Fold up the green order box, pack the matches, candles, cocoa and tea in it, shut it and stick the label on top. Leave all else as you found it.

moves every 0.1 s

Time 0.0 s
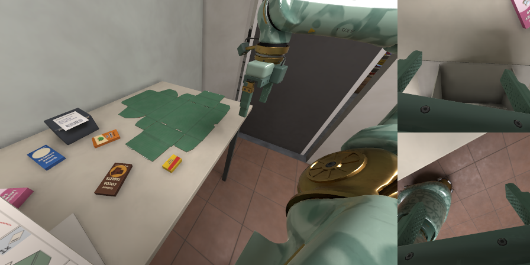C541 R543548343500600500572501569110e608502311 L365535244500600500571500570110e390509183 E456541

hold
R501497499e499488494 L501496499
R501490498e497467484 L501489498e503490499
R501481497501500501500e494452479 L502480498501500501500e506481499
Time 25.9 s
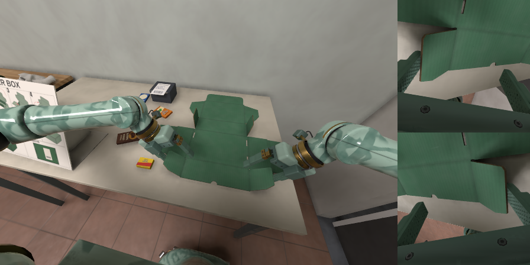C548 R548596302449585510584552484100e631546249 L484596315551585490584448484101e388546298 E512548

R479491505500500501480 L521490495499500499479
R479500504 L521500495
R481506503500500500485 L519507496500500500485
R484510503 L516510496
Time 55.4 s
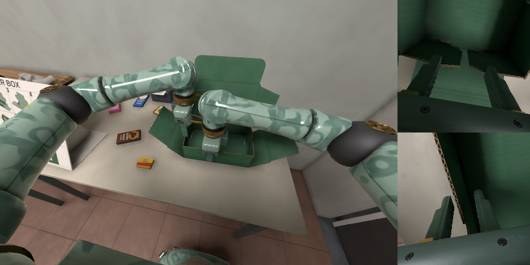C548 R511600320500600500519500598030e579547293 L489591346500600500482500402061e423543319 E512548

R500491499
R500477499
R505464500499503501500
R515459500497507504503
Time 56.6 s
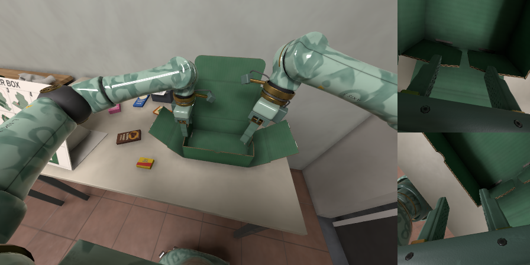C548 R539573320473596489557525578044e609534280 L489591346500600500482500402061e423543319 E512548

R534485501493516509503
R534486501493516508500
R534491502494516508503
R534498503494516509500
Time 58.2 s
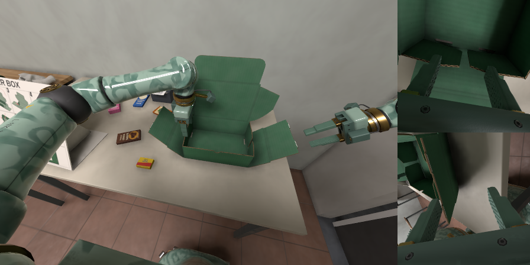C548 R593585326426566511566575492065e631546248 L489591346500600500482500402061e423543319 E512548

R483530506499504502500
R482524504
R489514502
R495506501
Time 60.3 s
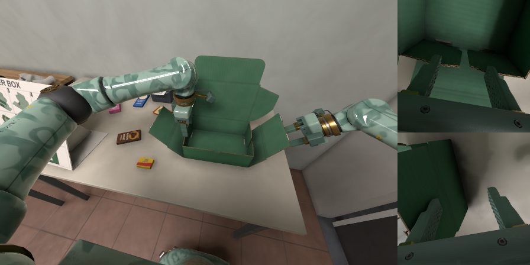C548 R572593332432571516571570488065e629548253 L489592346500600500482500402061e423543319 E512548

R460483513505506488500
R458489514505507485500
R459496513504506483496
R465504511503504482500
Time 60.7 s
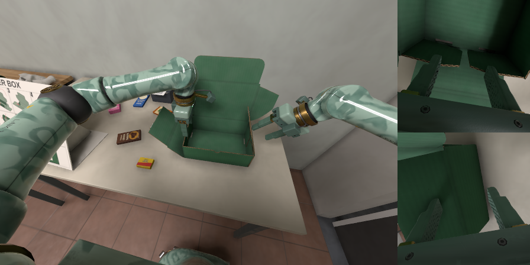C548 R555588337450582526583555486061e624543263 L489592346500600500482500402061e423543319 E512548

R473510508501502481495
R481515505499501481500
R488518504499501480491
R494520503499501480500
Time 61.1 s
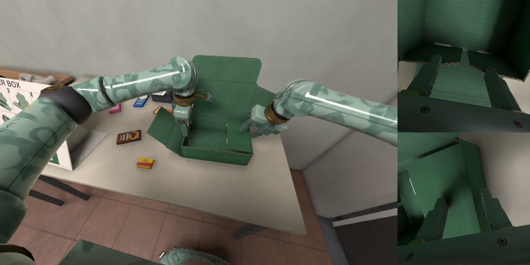C548 R546593340475593528594530485047e614538275 L489592346500600500482500402061e423543319 E512548

R500522502498501480500
R504523500497500480500
R507525499497500481500
R509525498497500482500
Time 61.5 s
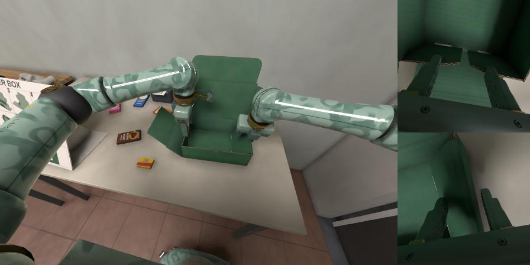C548 R547602340502597526599502484047e604536283 L489592346500600500482500402061e423543319 E512548

R509523498497500483500
R506513499498500489500
hold
R504504499499500499478
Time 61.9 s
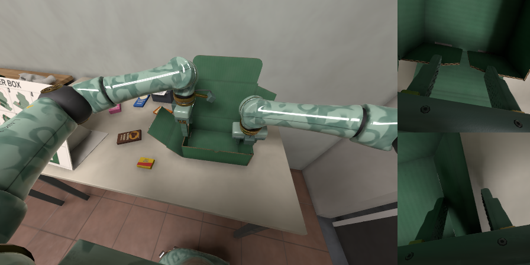C548 R549607340517596524598487484048e599537287 L490592346500600500482500402061e424543319 E512548

hold
R503503500
hold
R501503500499500498490
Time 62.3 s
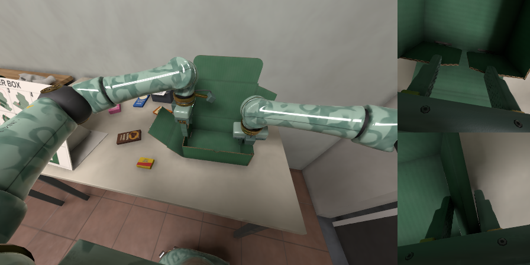C548 R549607340516596524598488484030e599537286 L489592346500600500482500402061e423543319 E512548

R502503500499500500490
R502502500500500502490
R503502500500501504490
R503502499500501504490
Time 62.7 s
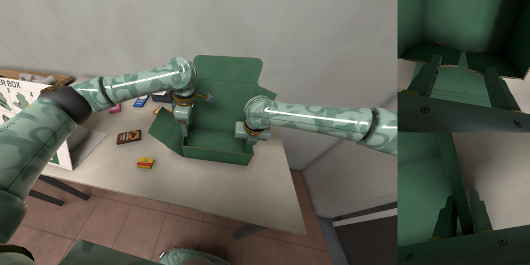C548 R550607340510596525599493484018e602538285 L489592346500600500482500402061e423543319 E512548

R503502499500500504491
R503503500500500504493
R503503500500501503495
R503504500500501500495
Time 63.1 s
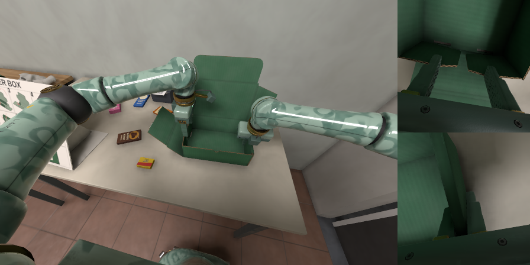C548 R550608340504597526599500484009e605539282 L490592346500600500482500402061e424543319 E512548

R503504500500500500495
R503504500500500500495
hold
hold
L499489497
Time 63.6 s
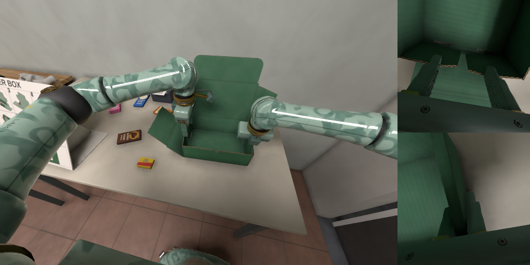C548 R550608340504597526599500485009e605539282 L489592346500600500482500402061e424543319 E512548

L498474494499499500500
L493468494498492499500
L488474495497485498500
L485483498496482497500
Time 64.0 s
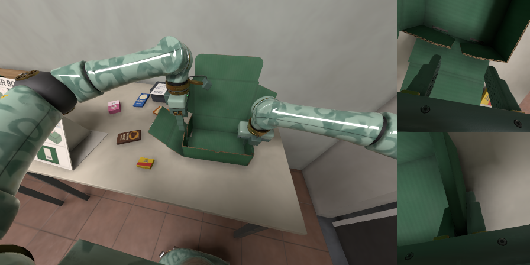C548 R551608340504597526599500484009e605539282 L486580343502600498496498400061e420535318 E512548

L485489500496482497500
L485491501495481498500
L486492501495481498500
L486492501496481497500
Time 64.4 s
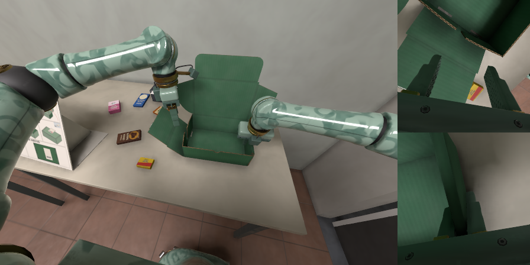C548 R551608340504597526599500484009e605539282 L479576343508599493524491403061e413531316 E512548

L485492501496482498500
L485491501496482498500
L486492501496481497503
L485493501496481497500
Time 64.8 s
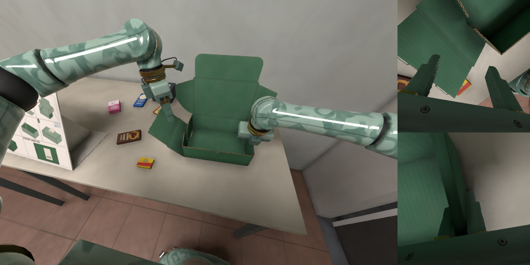C548 R551608340504597526599500484009e605539282 L473573344514598490549484414064e406529312 E512548

L484493502496481498500
L482495504496482498500
L480499505496482498500
L478502507496481497500
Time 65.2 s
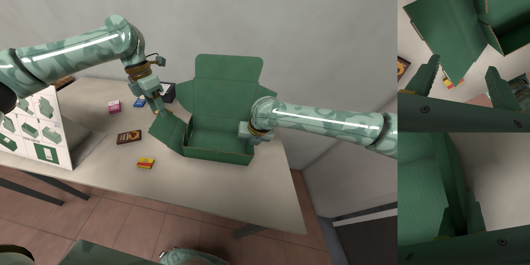C548 R551608340504597526599500484009e605539282 L465571345520597489569478432064e399528308 E512548

L477504508496481497500
L476505509496481498500
L476505509496482498500
L476505509497481498500
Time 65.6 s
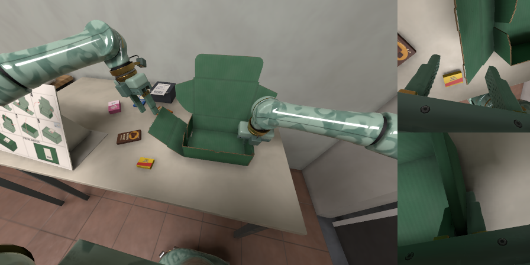C548 R551608340504597526599500484009e605539282 L455573349527596490585471455064e392529303 E512548

L476505508497481498500
L476506509496481497500
L478510509496482496500
L486525506496487493500
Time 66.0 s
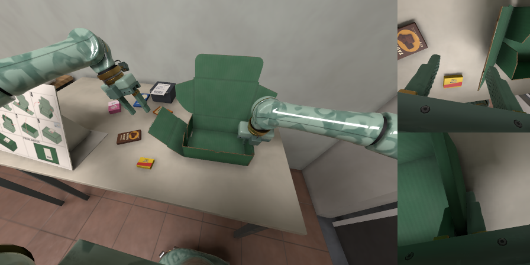C548 R551608340504597526599500484009e605539282 L445577352534594494592465480064e386531298 E512548

L496540503496491489500
L508544500496496485500
L516538498497499483500
L520527497498500484500
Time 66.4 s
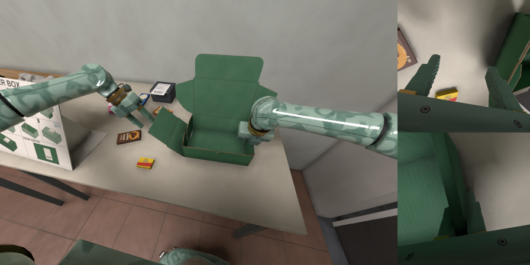C548 R551607340504597526599500484009e606539282 L449595352554584491583445488064e384540295 E512548

L518517497499500486500
L511507498500500492500
L504502499
hold
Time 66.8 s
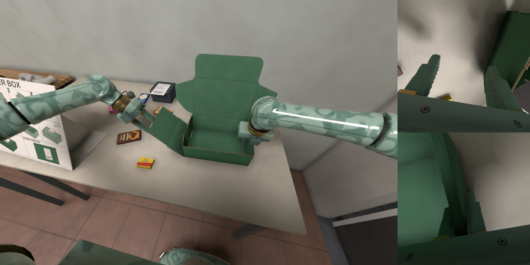C548 R551608340504597526599500484009e605539282 L452597352562578491577437488064e384544295 E512548

hold
L511504500498500494500
L521506500498501488500
L526498499500500491500
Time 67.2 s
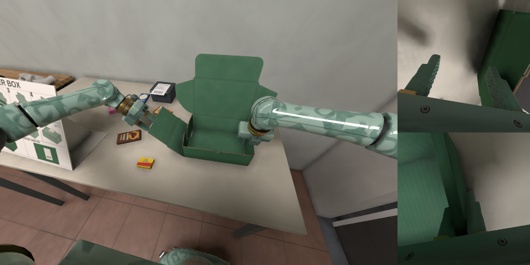C548 R551607340504597526599500484009e605539282 L458599351569571489570430489064e385547296 E512548

L527487498502498498500
L527481497503498501500
L529480498503497502500e504489507
L536480499506495505500
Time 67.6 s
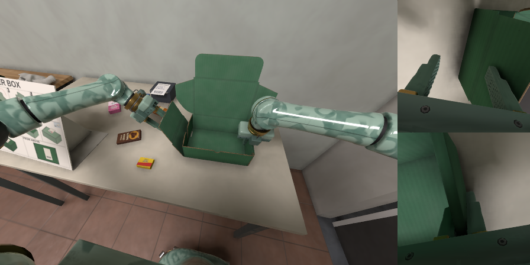C548 R551607340504597526599500484009e606539282 L470591351568573495572432489064e387545298 E512548

L543481499509494508500
L545488499510494511500
L543496499509495514497
L536504498508496516500
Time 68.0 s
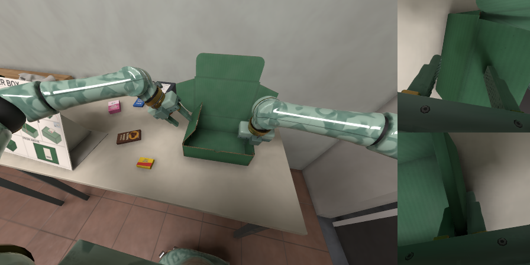C548 R551607340504596526599500484009e606539282 L488588350554584511584448486060e395539306 E512548

L529509498507497517496
R500504499499500499500 L521514498506499518500
L514518499506499519491
L507521501505499520500
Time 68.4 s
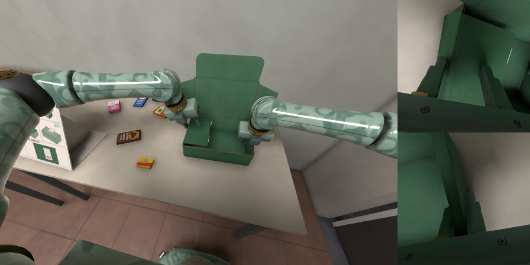C548 R551607340505597526599499484009e605539282 L495592350529593520595473485047e410534315 E512548

L502523501505500520500
L498530501504500519500
L494532501502500518500
L492529502502500518500
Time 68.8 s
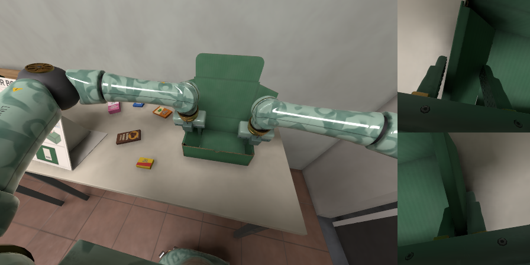C548 R551607339505597526599499484009e605539282 L494603351503597525599501484047e423532319 E512548

L491522501503500517500
L494514501502500511500
hold
hold
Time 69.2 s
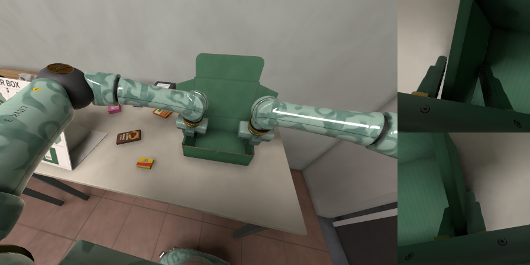C548 R551607339505597526599499484009e605539282 L492608351491596527598514484047e430533321 E512548

L500500499500500500479
hold
hold
hold
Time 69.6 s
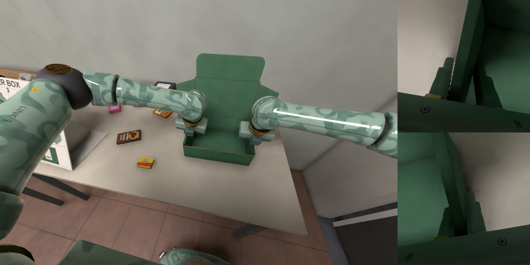C548 R552607340505597526599499484009e606539282 L491608351492596528598513484029e430533320 E512548

L502500499500500500490
L501499500500500498490
L502499500499500497490
L500499500499500496490
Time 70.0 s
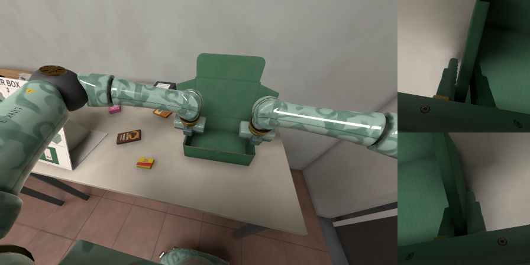C548 R552607340505597526599499484009e606539282 L491607351497596527598508484016e427534320 E512548

L500500500499500495491
L500501500499500495493
L500501500499499496495
L499502500500499498495
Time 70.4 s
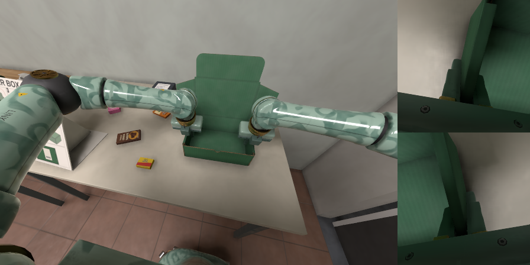C548 R551607340505597526599499484009e605539282 L491607351504597526599501484009e422535319 E512548

L499502500500500499495
L499502500500500500495
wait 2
R498505499499500501508 L499504500500500499508
R498507499 L499506500
R498509500 L499508500
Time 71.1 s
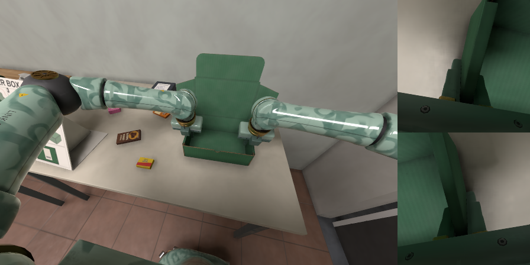C548 R551608339505597525599499483010e605540282 L491608351504597526599501484010e422536319 E512548

R498509500 L500509500
R498510500 L500510500
R499511500 L500512500
R499513500 L500513500
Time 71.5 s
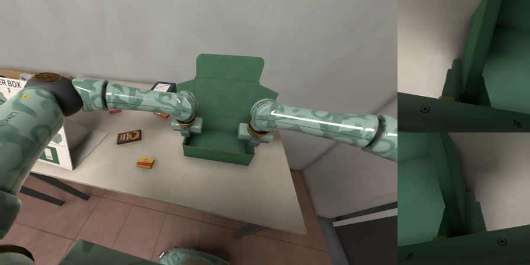C548 R551610340505597525599499483010e605541283 L491610352504597526599501484010e422537320 E512548

R499514500 L500514500
hold
hold
R499512501502499500500
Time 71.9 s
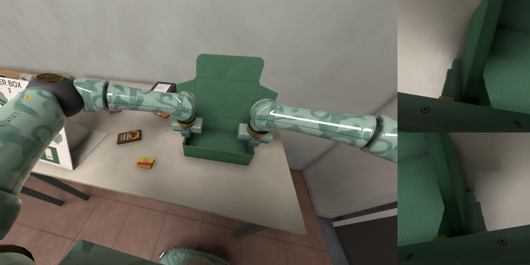C547 R551611340505597524599499483010e605541283 L491610352503597525599501484010e423537320 E512548

hold
hold
R499514501 L500514501
R499516501 L500516501
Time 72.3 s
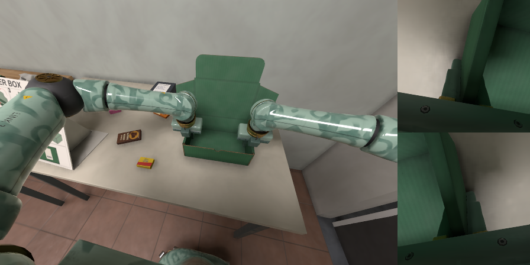C547 R551611340505597524599499483010e605541283 L491610352504597525599500484010e423537320 E512548

hold
hold
hold
hold
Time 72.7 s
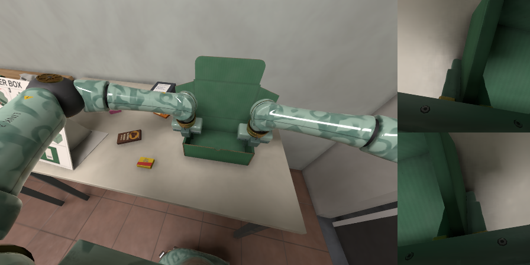C547 R551611340505597524599499483010e605541283 L491610352504597524599500484010e423538320 E512548

hold
R499517501 L500517502
R499518501 L500519502
R499519501
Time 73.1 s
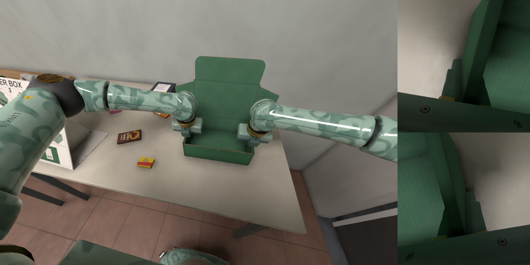C547 R551611340505597524599499483010e604542284 L491610352504597524599500484010e423538320 E512548

hold
hold
R499517501502499500510 L500517502502500499510
R499509501502499500504 L500510502502500499504
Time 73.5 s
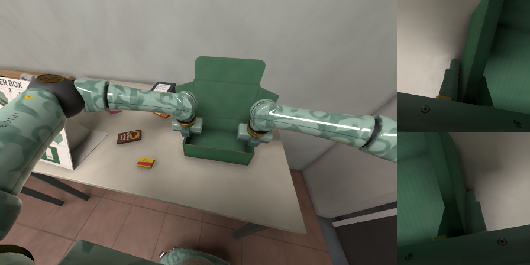C547 R551611340505597523599499484017e604541284 L491610352504597523599500484020e423538320 E512548

R499500501502500500523 L499501502503500500520
R500494502503500500500 L499495503e499492500
R500490502e503491498 L500491502
R500492500 L500492501
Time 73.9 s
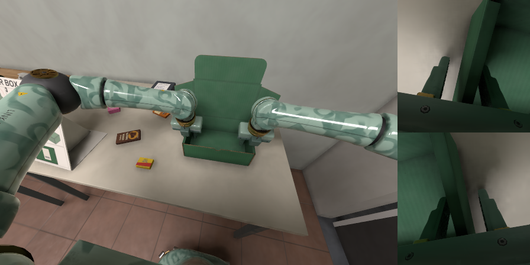C548 R551608339504597524599500484040e605539282 L490608351504597525599500484040e422534318 E512548

R499496499
L500500500
hold
hold
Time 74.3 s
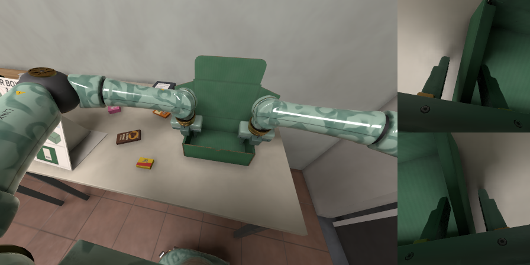C548 R551607339504597525599500484040e605538282 L491607351504597526599500484040e422534319 E512548

hold
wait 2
R500502499 L500502499
hold
hold
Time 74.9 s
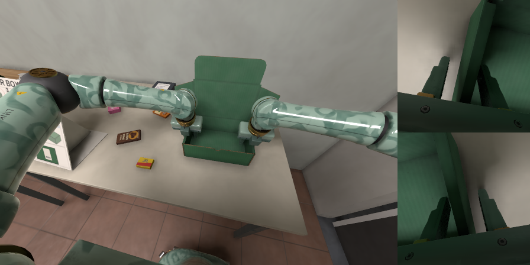C548 R551608339504597525599500484040e605538282 L491608351504597526599500484040e422534319 E512548

hold
R500486499 L499486499
R500471499 L499470500
R500458500 L499455500
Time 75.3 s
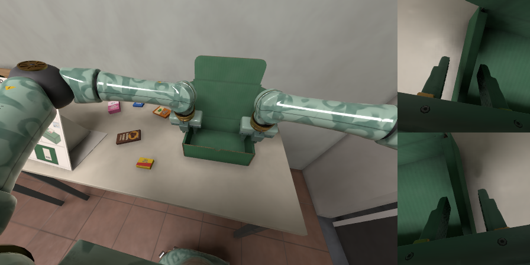C548 R551600339504597525599500484040e606535282 L490599351504597526599500484040e421531318 E512548

R498453499501500500500 L495453501
R495450498503501499500 L479462509
R490451496506502498500 L462476516501501500500
R484452494507503498500 L453487520502501499500
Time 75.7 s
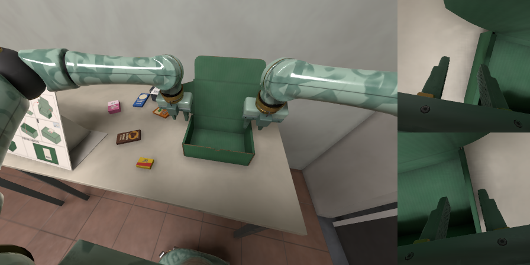C548 R548579338506595531598499482040e606523281 L480585355505596527599500483040e413523315 E512548

R482456493507503499500 L450492520
R488473495505502499500 L450495521501500500500
L450497521502500500500
R500500500500500500500 L450498521503501500500
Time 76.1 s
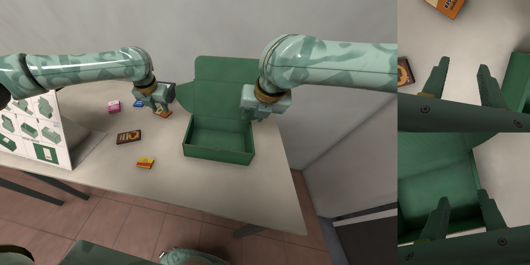C548 R544569336508593536598500479040e603514280 L458583364506596529598499482040e398526308 E512548

L451498521503501500500
L451499521505501500500
L450501521506502500500
L450502520505502500500
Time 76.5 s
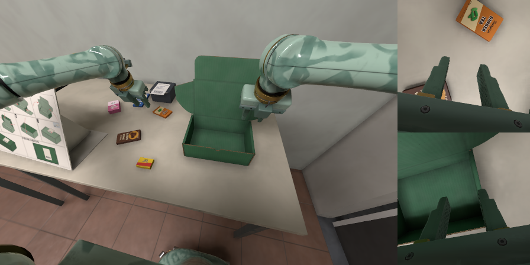C548 R544570336508593536598500480040e603514280 L437583373508594535598500480040e388529300 E512548

L453503518
L471502511e494500494
L490501504
R501499499
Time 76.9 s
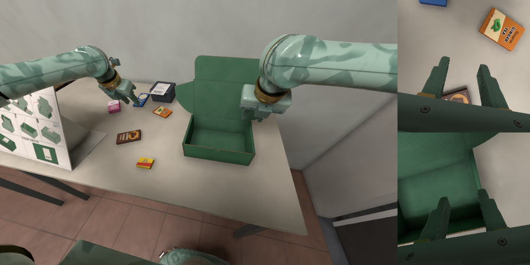C548 R544569336508593536598500480040e603514280 L427584377508593536598500479040e385530296 E512548

hold
hold
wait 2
R500499500 L501499499
hold
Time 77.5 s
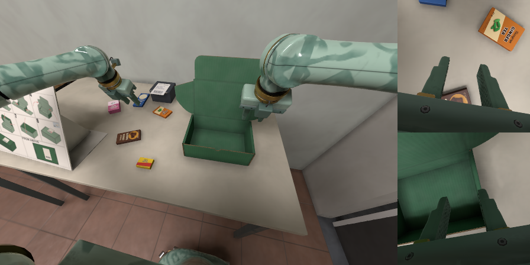C548 R544569337508593536598500480040e603514280 L427584377508593536598500479040e385530296 E512548

hold
hold
B501500498
B504500494
B508500487
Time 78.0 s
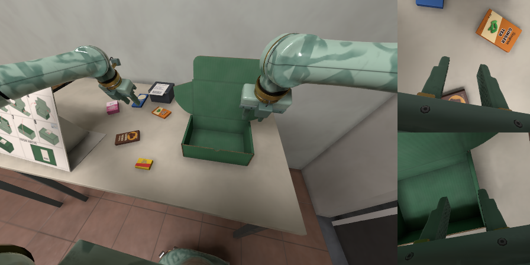C548 R544569337508593536598500480040e603514281 L428584377508593536598500479040e384530296 E512548

B512500481
B516500475
B518500472
B520500469
